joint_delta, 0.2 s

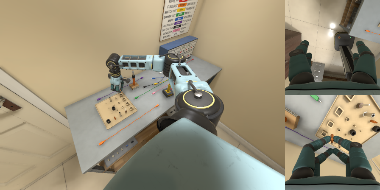R joints 73 60 -79 91 -100 81 99, 526 -320 129, 10 4 -99, -37 93 0, 3, tips 19 -11 130, 19 9 130, -19 7 129, -19 -5 129. L joints 136 67 -115 118 -67 98 -41, 391 269 327, 0 0 -100, 0 -100 0, 112, tips 19 66 131, 19 -66 131, -19 -66 131, -19 66 131. Torso joints 721. Base. Head -52 50. Camera 102 -61 618, 40 -51 -76, -78 -62 0

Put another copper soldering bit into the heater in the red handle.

R494619517573533509454497t500508497i500489495m500493496r500508496 L500500500500499500500500 B500500500 E501500
